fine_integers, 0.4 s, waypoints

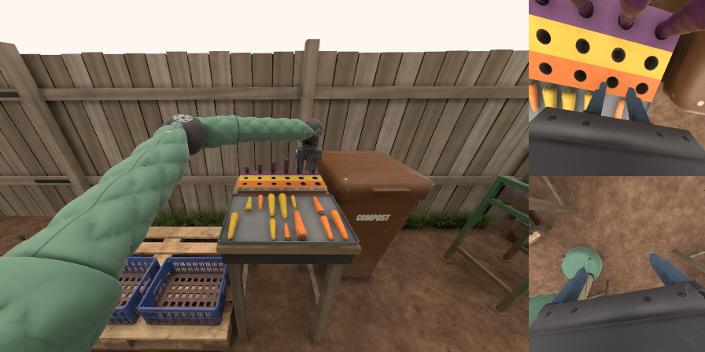R 426 -606 294, 0 0 -100, 0 -100 0, 110. L 954 -18 121, 11 2 -99, 20 -98 0, 35. Base. Head 12 27. Camera 149 15 500, 87 19 -46, 21 -98 -1
42551,-60550,29440,-31394,4,34,11000,95351,-1843,12092,-31117,-3155,-1785,3526,0,0,0,2126,4732

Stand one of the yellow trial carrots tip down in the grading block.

42544,-60585,29421,-31399,4,36,11000,87764,2556,7906,-31024,-3182,6237,3526,-1,1,-1,2120,4733
